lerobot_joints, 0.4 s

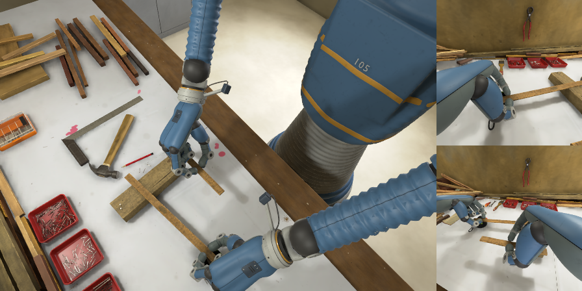R joints 124 15 18 98 -56 13 54, 770 -86 90, -2 53 -85, 100 8 2, 3, tips 29 53 176, 33 92 179, 11 72 104, -19 68 92. L joints 113 12 18 80 -36 11 48, 895 130 44, 14 -54 -83, -98 -19 -4, 4, tips 30 -53 176, 33 -93 179, 11 -72 102, -19 -69 90. Torso joints 225. Camera 977 251 877, -34 -40 -85, -79 61 3
{"right_j1.pos": 124.0, "right_j2.pos": 15.5, "right_j3.pos": 18.3, "right_j4.pos": 98.1, "right_j5.pos": -55.7, "right_j6.pos": 13.2, "right_j7.pos": 54.4, "right_grip.pos": 2, "right_thumb_x.pos": 29.3, "right_thumb_y.pos": 53.0, "right_thumb_z.pos": 176.2, "right_index_x.pos": 32.8, "right_index_y.pos": 92.3, "right_index_z.pos": 179.0, "right_middle_x.pos": 10.7, "right_middle_y.pos": 71.6, "right_middle_z.pos": 103.7, "right_ring_x.pos": -18.7, "right_ring_y.pos": 68.1, "right_ring_z.pos": 92.2, "left_j1.pos": 113.2, "left_j2.pos": 11.8, "left_j3.pos": 17.5, "left_j4.pos": 80.1, "left_j5.pos": -36.1, "left_j6.pos": 11.2, "left_j7.pos": 48.1, "left_grip.pos": 3, "left_thumb_x.pos": 29.9, "left_thumb_y.pos": -52.5, "left_thumb_z.pos": 176.2, "left_index_x.pos": 32.9, "left_index_y.pos": -92.9, "left_index_z.pos": 178.6, "left_middle_x.pos": 10.9, "left_middle_y.pos": -72.0, "left_middle_z.pos": 101.8, "left_ring_x.pos": -19.2, "left_ring_y.pos": -68.7, "left_ring_z.pos": 90.2, "t1.pos": 224.8}

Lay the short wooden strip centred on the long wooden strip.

{"right_j1.pos": 108.9, "right_j2.pos": 26.0, "right_j3.pos": 46.0, "right_j4.pos": 81.4, "right_j5.pos": -64.6, "right_j6.pos": -10.1, "right_j7.pos": 44.3, "right_grip.pos": 0, "right_thumb_x.pos": 30.3, "right_thumb_y.pos": 59.0, "right_thumb_z.pos": 174.2, "right_index_x.pos": 33.8, "right_index_y.pos": 86.3, "right_index_z.pos": 176.0, "right_middle_x.pos": 10.7, "right_middle_y.pos": 71.6, "right_middle_z.pos": 102.5, "right_ring_x.pos": -18.7, "right_ring_y.pos": 69.0, "right_ring_z.pos": 90.7, "left_j1.pos": 113.1, "left_j2.pos": 11.9, "left_j3.pos": 17.6, "left_j4.pos": 80.0, "left_j5.pos": -36.2, "left_j6.pos": 11.2, "left_j7.pos": 48.1, "left_grip.pos": 0, "left_thumb_x.pos": 30.6, "left_thumb_y.pos": -58.5, "left_thumb_z.pos": 174.1, "left_index_x.pos": 33.6, "left_index_y.pos": -88.1, "left_index_z.pos": 176.4, "left_middle_x.pos": 10.9, "left_middle_y.pos": -71.2, "left_middle_z.pos": 102.3, "left_ring_x.pos": -19.3, "left_ring_y.pos": -68.8, "left_ring_z.pos": 90.1, "t1.pos": 224.8}
